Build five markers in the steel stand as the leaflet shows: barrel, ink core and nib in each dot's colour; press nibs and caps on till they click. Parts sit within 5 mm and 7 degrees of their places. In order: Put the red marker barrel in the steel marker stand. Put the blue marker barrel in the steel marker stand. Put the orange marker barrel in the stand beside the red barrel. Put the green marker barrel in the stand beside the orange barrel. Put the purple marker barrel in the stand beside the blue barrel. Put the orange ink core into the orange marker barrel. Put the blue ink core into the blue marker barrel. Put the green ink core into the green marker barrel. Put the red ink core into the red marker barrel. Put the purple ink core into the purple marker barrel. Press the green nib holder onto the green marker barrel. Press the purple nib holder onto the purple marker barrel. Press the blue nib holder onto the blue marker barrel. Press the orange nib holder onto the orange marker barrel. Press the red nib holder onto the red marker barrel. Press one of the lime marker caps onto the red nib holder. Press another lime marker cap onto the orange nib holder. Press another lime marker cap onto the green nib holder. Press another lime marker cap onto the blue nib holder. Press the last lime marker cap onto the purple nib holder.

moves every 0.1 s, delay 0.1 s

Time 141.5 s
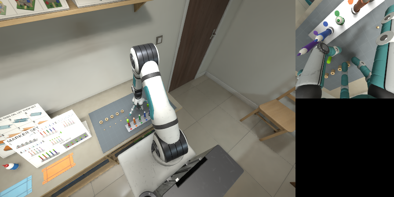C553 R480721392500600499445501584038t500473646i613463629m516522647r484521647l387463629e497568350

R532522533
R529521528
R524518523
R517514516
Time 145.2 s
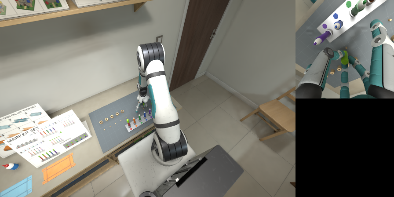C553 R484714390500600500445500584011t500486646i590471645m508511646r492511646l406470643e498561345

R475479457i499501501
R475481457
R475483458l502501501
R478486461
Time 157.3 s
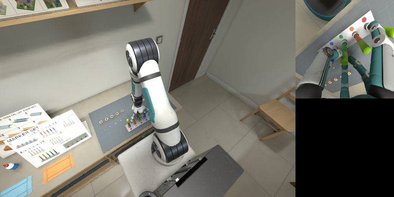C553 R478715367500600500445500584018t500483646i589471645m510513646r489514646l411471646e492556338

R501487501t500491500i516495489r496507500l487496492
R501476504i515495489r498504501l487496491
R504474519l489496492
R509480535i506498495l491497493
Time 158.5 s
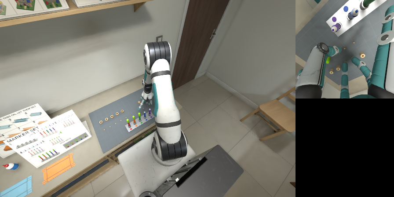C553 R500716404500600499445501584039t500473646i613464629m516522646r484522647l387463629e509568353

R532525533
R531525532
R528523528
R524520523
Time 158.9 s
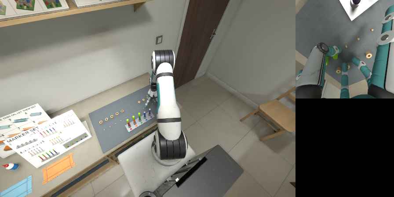C553 R512726416500600499445501584039t500473646i613464629m516522646r484522647l387464629e515579360

R517516516
R511511509
R505505504
hold
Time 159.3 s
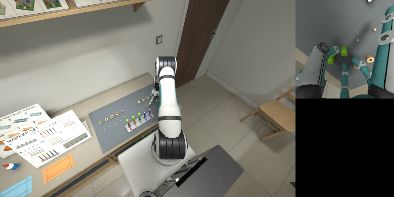C553 R520734424500600499445501584039t500473646i613464629m516522646r484522647l387464629e519589364

hold
hold
hold
R498508498t500501500m499499500r501498500
R498516498t500504500m497497500r503496500
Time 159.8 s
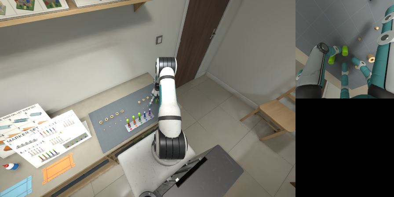C553 R520734425500600500445500584039t500473646i613464629m516522646r484522647l387464629e519590365

R498518498t500508500m495494500r505493500
R500513499t500510500m494492500r506491500
R500507499t500511500m493491500r506491500
Rt500504500m497496500r503495499
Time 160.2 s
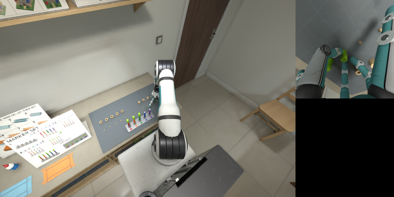C553 R519741424500600499445501584021t500482646i613464629m511516647r489515647l387464629e519595366

Rt500504500m497496500r503496499
Rt500505497i499500501m498496498r504495497l502500502
Rt500511493i496501503m494492494r507491494l506501505
Rt500515490i494502506m492489491r509488491
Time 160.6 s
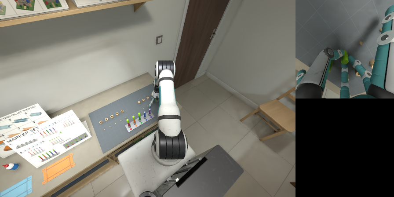C553 R519742424500600500445500584013t500485647i612464630m509512647r492512647l388464629e519595366

Rt500511493i494502505m494492494r506491493l506502505
Rt500511494i494502505r506490494l506502505
R500497499i494502505r506490494l506502505
R500486499t500512493i494502505l506502504
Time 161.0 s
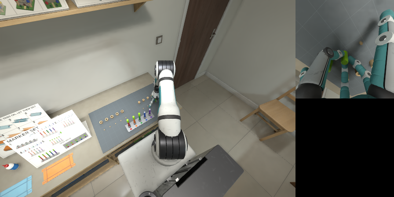C553 R519742424500600500445500584012t500486646i605466636m508511646r492511646l395466636e519595366

R499474497i494502504l506502504
R494463489i497501502l506502504
R489459480l506502504
R483461471t500513492i497501501m494492494r507490493l506502503
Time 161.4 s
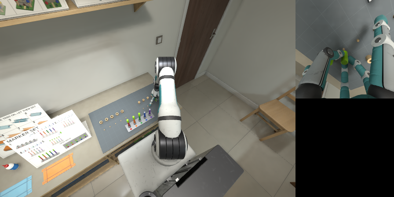C553 R517730422500600500445500584012t500486646i599468641m508511646r492511646l403468641e518582361

R479466465t500515491m493490493r508488492
R477471461t500516490i496501502m492489492r509487491l503501501
R476474460t500517489i495502503m492488492r510486490l504501502
R475477459i494502503
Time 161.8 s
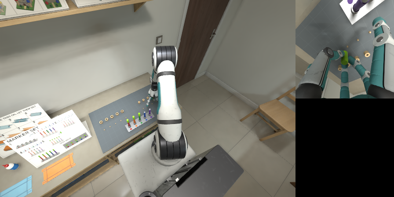C553 R508716407500600500445500584012t500486645i595469642m508511645r492511646l408470644e512565351

R475479458i496501502l502501501
R475481457t500514491i497501501m493490493r508488491
R475482457t500516490m492489492r509487490
R478486461t500517490r509486490
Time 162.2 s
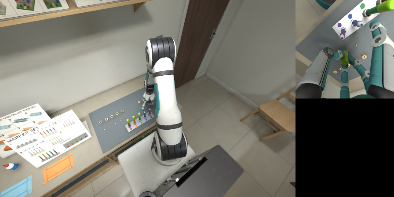C553 R499708391500600500445500584012t500486645i590471645m508511646r492511646l411471645e508556343

R481490467
R486494476
R491497484t500512493i499500500m494492495r506490494l501500500
R497499491m494493495
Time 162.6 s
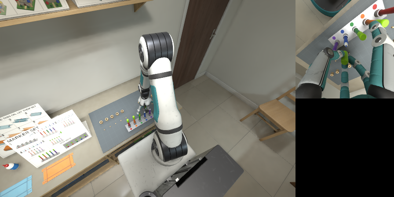C553 R490704378500600500445500584011t500486646i589471645m508511646r492511646l411471645e503549334

R500499497
Ri501500500l499500500
Rm495492495
hold
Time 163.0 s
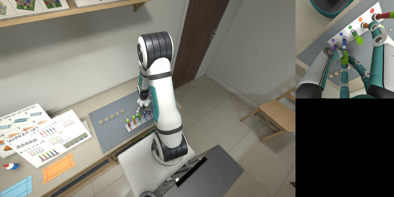C553 R489703375500600500445500584012t500486646i589471645m508512646r492511646l411471645e502549333

hold
R501507500
R502514500
R502517500
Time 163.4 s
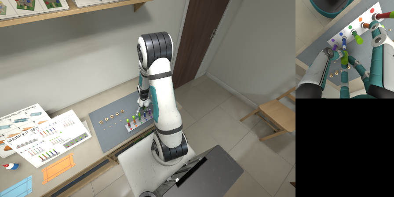C553 R489706376500600500445500584012t500486646i589471645m508511646r492511646l411471645e502551336

R502516499
R501516498
R501515498
R501513499
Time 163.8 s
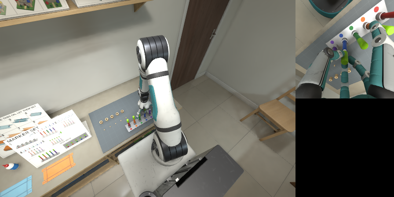C553 R489713375500600500445500584012t500486646i589471645m508511646r492511646l411471645e500556341

R501510499
R501507499r507489493
Rt500514491m493491494r508488492
Rt500516490m492489493r509487491
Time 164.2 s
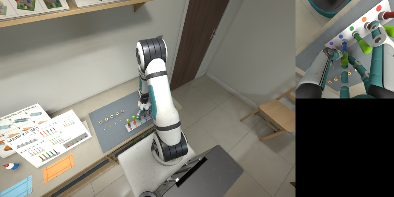C553 R489716376500600500445500584012t500486645i589471645m508511645r492511646l411471645e500557343

Rt500517489m492489492r510486490
R501504498t500513493m494491495r507489493
R501500498t500504498m498497498r503496498
R501497498t500499500m500501500r500501500
hold
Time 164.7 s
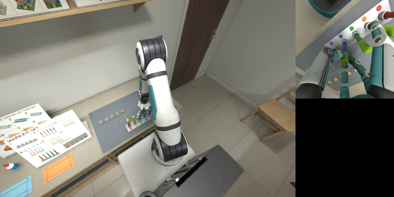C553 R489715375500600500445500584013t500485646i589471645m508512646r492511646l411471645e500557342

Rt500500499m500501500r500501500
Rt500500499m501501500r499500500
Rt500497500m502502500r498502500
Rt500492500i508497496m505506500r495507499l492497496
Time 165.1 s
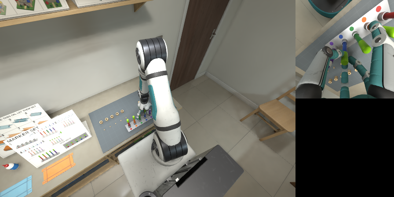C553 R490715375500600500445500584016t500484645i589471645m509513646r491513647l411471645e500557342

R501497500t500489501i515495491m506508501r493509500l485495491
R501486501t500493501i518494489r495507500l482494488
R501476504r497504501
R504475518i509497493l491497493
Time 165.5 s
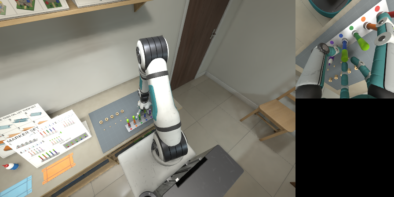C553 R490710376500600500445500584036t500474646i607465635m515521647r484521646l394465635e502553338

R509481534t500499500i505498495m501501500l494498495
R517493544i504499496
R525506544
R530514542i502499498
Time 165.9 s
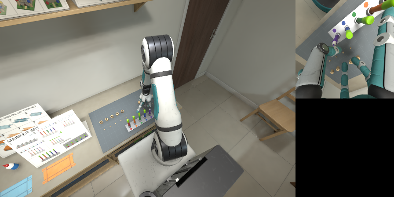C553 R495706391500600499445500584038t500473646i609465632m516522647r484521647l388463630e505554340

R531517539i502499498
R531519537
R532521535i504499496
R532523535
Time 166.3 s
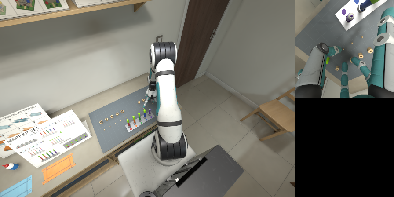C553 R509715409500600499445501584038t500473646i609464633m516522647r484522647l388463630e514568353

R532524534
R532525533i502499498
R531525531
R528523527
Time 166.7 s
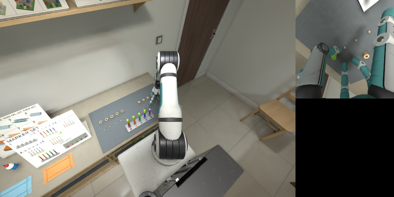C553 R523726424500600499445501584038t500473646i609464633m516522647r484522647l388463630e521583362

R523520522i504499496
R516515515
R510511510
R505505504i502499498
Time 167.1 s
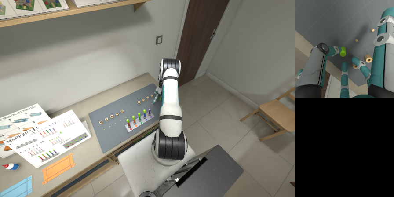C553 R530734432500600499445501584038t500473646i609464632m516522647r484522647l388463630e525594365

hold
hold
Ri504499496
hold
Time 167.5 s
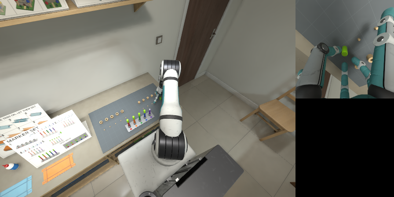C553 R531734432500600500445500584038t500473646i609464633m516522647r484522647l388463630e526594365

hold
R499508499t500503500m498497500r502497500
R499516499t500506500m496494500r504494500
R499518499t500509500m494492500r506492500
R500514499t500510500m493491500r507491500
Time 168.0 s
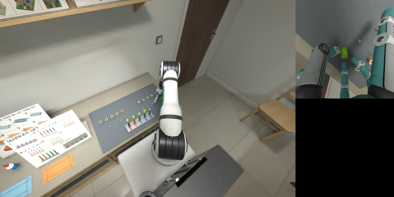C553 R531739432500600499445501584030t500477646i609464632m513518647r486518647l388463630e526599367

R500507499m497495499r504495499
Rt500505500m496495499r504495499
Rt500503498m498497498r502497498
Rt500510494i501500499m494492495r506492495l502501502
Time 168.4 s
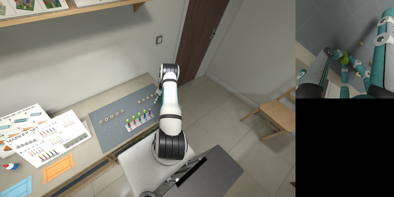C553 R531742432500600499445500584015t500484647i609464632m509512647r491512647l388463630e526601367

Rt500516489i498501502m491488491r509487490l505502505
Rt500517489i495502504m490487491r510486490l507503506
Rt500517489i495502504l507502506
Ri495501504m490487491l506502505
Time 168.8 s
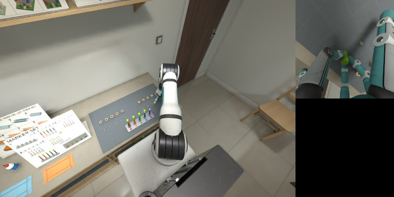C553 R531742432500600500445500584012t500486645i605466636m508511646r492511646l393466635e526601367

R500497499i494502504l506502505
R500486499
R499474497
R494463489i496501502
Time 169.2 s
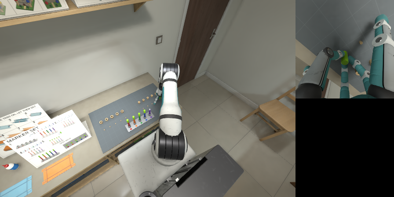C553 R531738432500600500445500584011t500486645i598468641m508511646r492511646l399468640e525596366

R488459480i496501502
R483460471i496501502
R479466464i496501502m491487490
R477471461i496501502
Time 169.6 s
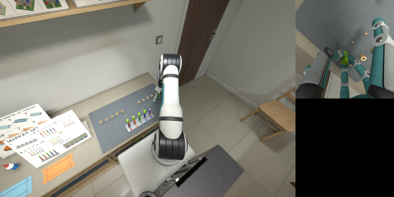C553 R525722423500600500445500584011t500486645i594469643m508511646r492511646l400468640e522576358

R476474460
R475476458i497501501m491487491
R475479457
R475481457
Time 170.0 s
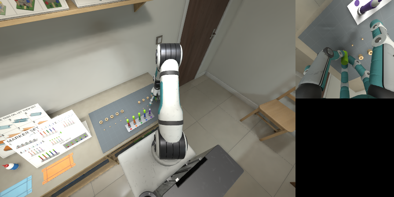C553 R514711406500600500445500584011t500486645i590471645m508511646r492511646l400468640e516561348

R475483458
R477486461
R481489466
R486494476
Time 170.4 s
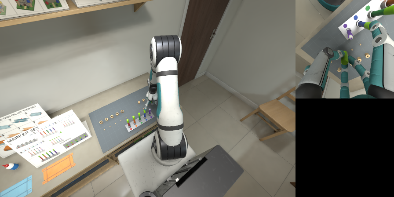C553 R504705389500600500445500584011t500486645i589471645m508511646r492511646l400468640e510552339

R491498484
R496499492
R500499497
hold
